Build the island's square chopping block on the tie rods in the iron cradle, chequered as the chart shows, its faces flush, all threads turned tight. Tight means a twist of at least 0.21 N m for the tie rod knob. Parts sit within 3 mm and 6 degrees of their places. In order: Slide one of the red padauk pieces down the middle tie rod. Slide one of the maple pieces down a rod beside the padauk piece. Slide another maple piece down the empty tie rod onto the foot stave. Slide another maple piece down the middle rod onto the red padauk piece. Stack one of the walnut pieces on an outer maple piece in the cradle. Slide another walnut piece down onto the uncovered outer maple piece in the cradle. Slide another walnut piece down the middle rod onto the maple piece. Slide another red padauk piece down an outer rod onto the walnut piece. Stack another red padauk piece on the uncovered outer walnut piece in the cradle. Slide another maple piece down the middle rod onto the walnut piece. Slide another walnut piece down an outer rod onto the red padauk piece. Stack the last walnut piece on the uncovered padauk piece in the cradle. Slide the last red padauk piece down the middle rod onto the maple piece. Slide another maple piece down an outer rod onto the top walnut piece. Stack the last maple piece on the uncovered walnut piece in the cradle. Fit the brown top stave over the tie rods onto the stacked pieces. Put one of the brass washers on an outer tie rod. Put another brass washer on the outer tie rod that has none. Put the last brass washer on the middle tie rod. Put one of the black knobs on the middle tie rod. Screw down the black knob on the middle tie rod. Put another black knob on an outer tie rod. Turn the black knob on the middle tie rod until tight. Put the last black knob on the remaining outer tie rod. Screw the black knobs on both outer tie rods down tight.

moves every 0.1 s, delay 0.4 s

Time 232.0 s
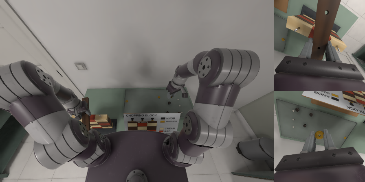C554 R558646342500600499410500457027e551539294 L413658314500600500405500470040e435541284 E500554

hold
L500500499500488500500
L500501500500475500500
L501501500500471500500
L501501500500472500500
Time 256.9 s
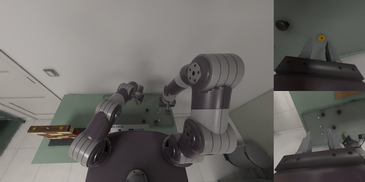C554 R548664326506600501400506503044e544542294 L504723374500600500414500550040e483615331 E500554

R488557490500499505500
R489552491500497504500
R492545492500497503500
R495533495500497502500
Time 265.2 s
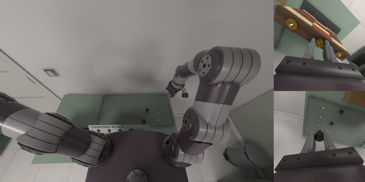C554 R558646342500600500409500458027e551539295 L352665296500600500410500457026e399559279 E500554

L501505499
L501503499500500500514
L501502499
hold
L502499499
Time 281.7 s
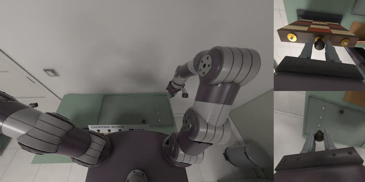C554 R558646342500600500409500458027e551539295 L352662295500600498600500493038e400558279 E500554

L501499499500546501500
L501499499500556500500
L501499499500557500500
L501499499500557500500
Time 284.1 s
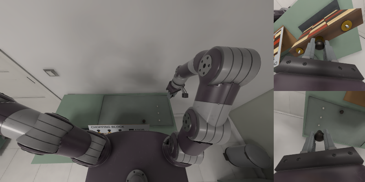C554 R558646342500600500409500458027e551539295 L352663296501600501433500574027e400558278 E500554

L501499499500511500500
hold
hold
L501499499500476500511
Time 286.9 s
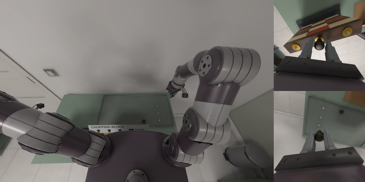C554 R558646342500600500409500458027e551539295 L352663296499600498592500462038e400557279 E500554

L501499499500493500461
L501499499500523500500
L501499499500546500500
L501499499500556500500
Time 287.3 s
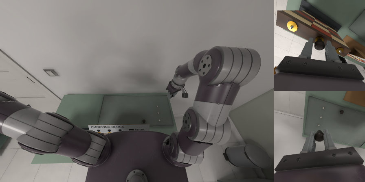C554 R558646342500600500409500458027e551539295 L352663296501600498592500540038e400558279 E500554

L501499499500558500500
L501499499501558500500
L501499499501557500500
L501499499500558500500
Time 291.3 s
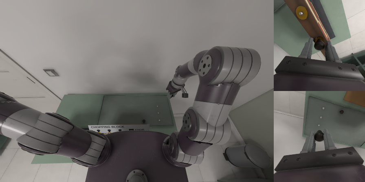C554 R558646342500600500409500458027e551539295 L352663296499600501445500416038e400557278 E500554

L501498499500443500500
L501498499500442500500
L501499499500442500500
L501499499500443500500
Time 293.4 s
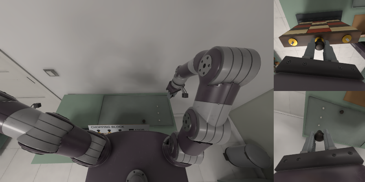C554 R558646342500600500409500458027e551539295 L352663296499600498594500465027e400558279 E500554

L501499499500558500500
L501499499500557500500
L501499499500557499500
L501499499500557499500
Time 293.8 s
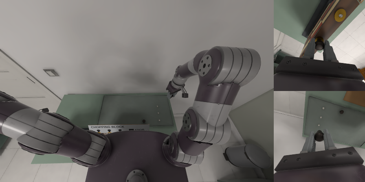C554 R558646342500600500409500458027e551539295 L352663296498600499534500406027e400557278 E500554

L501499499501558500500
L501499499501557500500
L501499499501557500500
L501499499501558499500
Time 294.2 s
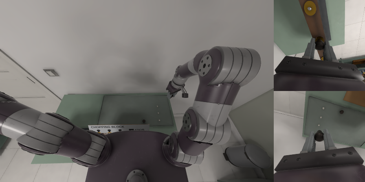C554 R558646342500600500409500458027e551539295 L352663296498600501449500414027e400557278 E500554

L501499499500558499500
L501499499500557500500
L501499498501558500500
L501499498501557500500
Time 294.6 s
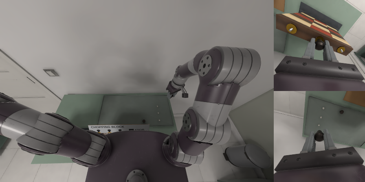C554 R558646342500600500409500458027e551539295 L352663296499600502401500484027e400557278 E500554

L501499499500557500500
L501499499500557500500
L501499499501554500500
L501499499501533500500
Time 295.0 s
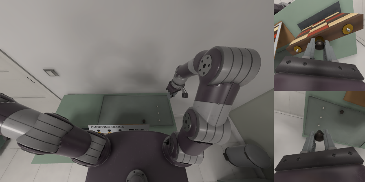C554 R558646342500600500409500458027e551539295 L352663295502600501425500566027e399558278 E500554

L501499499500507500511
L501499499500477500500
L501499499500454500500
L501499499500444501500
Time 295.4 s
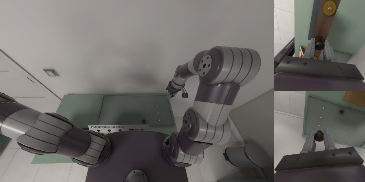C554 R558646342500600500409500458027e551539295 L352663295502600500491500600027e399558278 E500554

L501499499500443501500
L501499499500443500500
L501499499500442500500
L501499499500443500500
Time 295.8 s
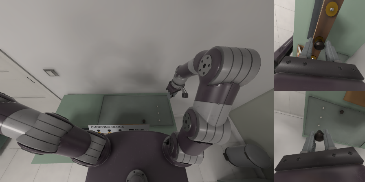C554 R558646342500600500409500458027e551539295 L352663296502600500475501597038e399558278 E500554

L501499499500443500500
L501499499500443500500
L502498499499443500500
L502498500499443500500
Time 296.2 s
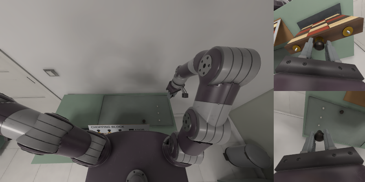C554 R558646342500600500409500458027e551539295 L352663296501600502409500542038e399558278 E500554

L501499500500443500500
L501499499500443500500
L501499499500442500500
L501499499500442501500
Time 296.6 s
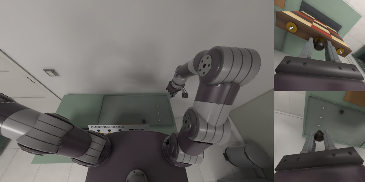C554 R558646342500600500409500458027e551539295 L352663295500600502405500467038e400557278 E500554

L501499499500443500500
L501499499500443500500
L501499499500443500500
L501499499500443500500
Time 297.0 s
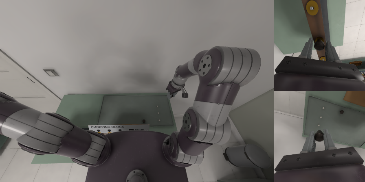C554 R558646342500600500409500458027e551539295 L352663296498600501464500407038e400557278 E500554

L500498499500443500500
L501498499499443501500
L501499499499443501500
L501499499500443500500
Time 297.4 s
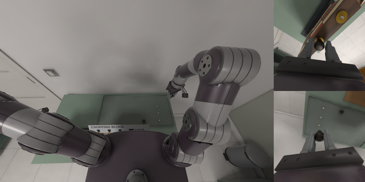C554 R558646342500600500409500458027e551539295 L352663296499600499559500419038e400558279 E500554

L501499499500446500500
L501499499500467500500
L501499499500493501461
L502499499500523501500
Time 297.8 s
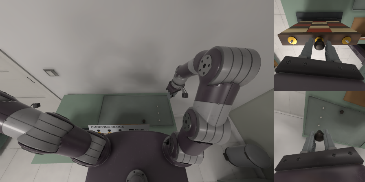C554 R558646342500600500409500458027e551539295 L352663296500600498598500482038e400558279 E500554

L501499499500547500500
L501499499500556500500
L501499499501557500500
L501499499501558499500
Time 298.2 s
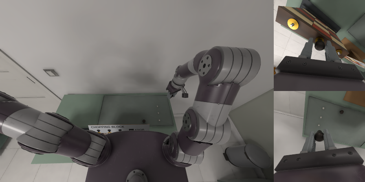C554 R558646342500600500409500458027e551539295 L352663296501600498591500542029e399558279 E500554

L501499499500558500500
L501499499500557500500
L501499499500557500500
L501499499500557499500
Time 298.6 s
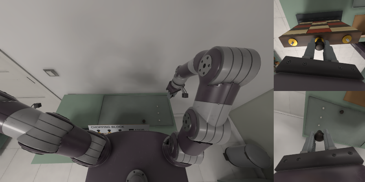C554 R558646342500600500409500458027e551539295 L352663296499600498594500466027e400558279 E500554

L501499499500557499500
L501499498500558500500
L501499499501558500500
L501499499501557500500
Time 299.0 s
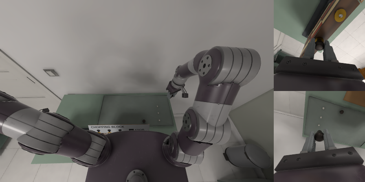C554 R558646342500600500409500458027e551539295 L352663296498600499533500406027e400557279 E500554

L501499499501557500500
L501499499500557500500
L501499499500558500500
L501499499500558500500
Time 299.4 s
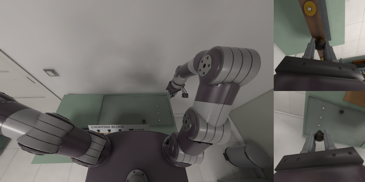C554 R558646342500600500409500458027e551539295 L352663296498600501449500414027e400557278 E500554

L501499499500558499500
L501499499500557499500
L501499499501557500500
L501499499501558500500
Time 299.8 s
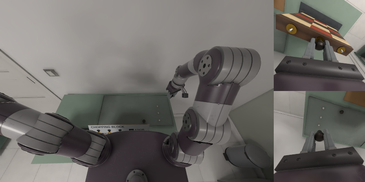C554 R558646342500600500409500458027e551539295 L352663296499600502404500474027e400558278 E500554

L501499499500557500500
L501499499500557500500
L501499499500554500500
L501499499500534500500
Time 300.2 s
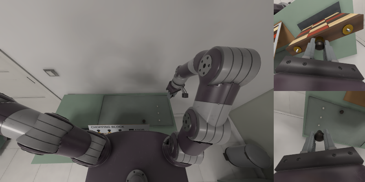C554 R558646342500600500409500458027e551539295 L352663296501600501425500566027e399558278 E500554

hold
hold
L501499498500500500500
hold
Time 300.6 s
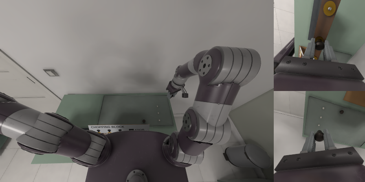C554 R558646342500600500409500458027e551539295 L352663296502600499501501600027e399559279 E500554

L501499499500496500511
L501499499500476500500
L501499499500454500500
L501499499500444500500
L502499499500443500500
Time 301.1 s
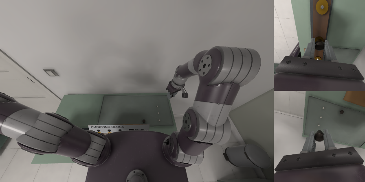C554 R558646342500600500409500458027e551539295 L352663295502600499511500599027e399559278 E500554

L502499499499443500500
L501499499499443500500
L501499499500443501500
L501499499500443501500
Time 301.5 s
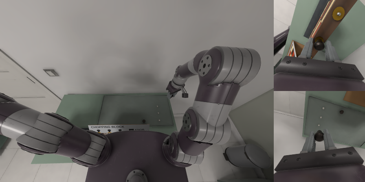C554 R558646342500600500409500458027e551539295 L352664296502600501454500589038e399559278 E500554

L501499499500443500500
L501499500500443500500
L501499500500442500500
L501498499500442500500
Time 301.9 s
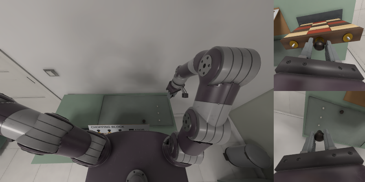C554 R558646342500600500409500458027e551539295 L352664295501600502405500532038e399558278 E500554

L501498499500443500500
L501499499500443500500
L501499499500442500500
L501499499500442500500
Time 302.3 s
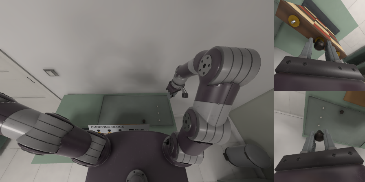C554 R558646342500600500409500458027e551539295 L352664296499600502421500439038e400558278 E500554

L501499499500443500500
L501499499500443500500
L501499499500443500500
L501499499500443500500
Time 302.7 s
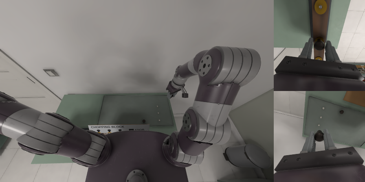C554 R558646342500600500409500458027e551539295 L352664296498600500497500400038e400557278 E500554

L501499499500442500500
L501499499499443501500
L501499499499443501500
L501499499500447500500
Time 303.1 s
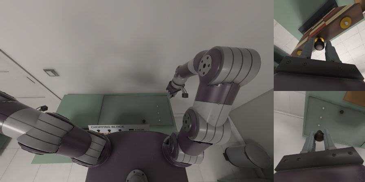C554 R558646342500600500409500458027e551539295 L352664296499600499575500433038e400558279 E500554

L501499499500467500500
L501499499500493500462
L502498499500523500500
L502498499501546500500
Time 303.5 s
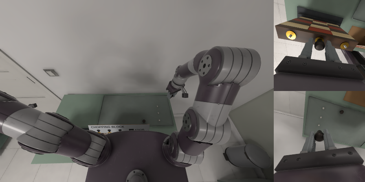C554 R558646342500600500409500458027e551539295 L352664296500600498599500515038e399558279 E500554

L501498499501556500500
L501498499501558500500
L501498499501558500500
L501498499500557500500
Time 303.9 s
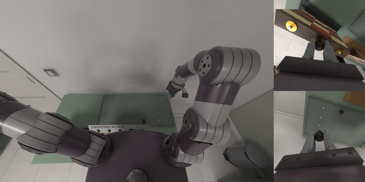C554 R558646342500600500409500458027e551539295 L352664295501600498596500529028e399559279 E500554

L501498499500557500500
L501498499501557500500
L501498499501557500500
L501499499501557500500
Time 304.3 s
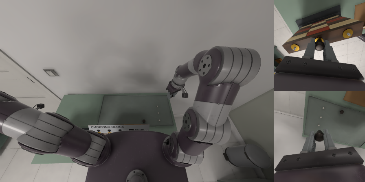C554 R558646342500600500409500458027e551539295 L352664296499600498584500445027e400558279 E500554

L501499499501558500500
L501499499501557500500
L501499499501557500500
L501499499501558500500
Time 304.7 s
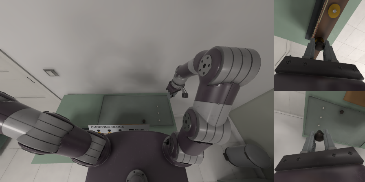C554 R558646342500600500409500458027e551539295 L352664296498600500523500403027e400558278 E500554

L501499499501557500500
L501499499500557499500
L501499499500557499500
L501499499501557500500
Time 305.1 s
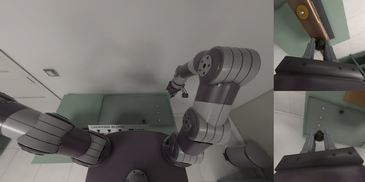C554 R558646342500600500409500458027e551539295 L352664296498600501440500420027e400558278 E500554

L501499499501557500500
L501499499500557500500
L501499499500558500500
L501499499500558500500
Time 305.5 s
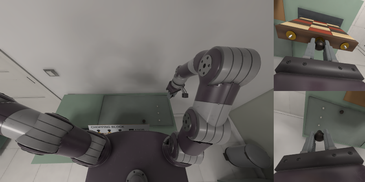C554 R558646342500600500409500458027e551539295 L352664296500600502400500506027e399558278 E500554

L501499499500558500500
L501499498500553500500
L501499498500533500500
L501499499500507500511
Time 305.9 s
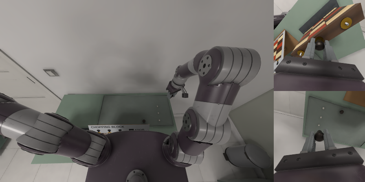C554 R558646342500600500409500458027e551539295 L352664296502600501441500581027e399559278 E500554

L501499499500477500500
L501499499500454500500
L501499499500444500500
L501498499500443500500
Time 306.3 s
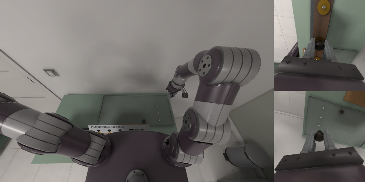C554 R558646342500600500409500458027e551539295 L352664295502600500509500600027e399559278 E500554

L502498499500443500500
L502499499500442500500
L501499499499443500500
L501499499499443500500
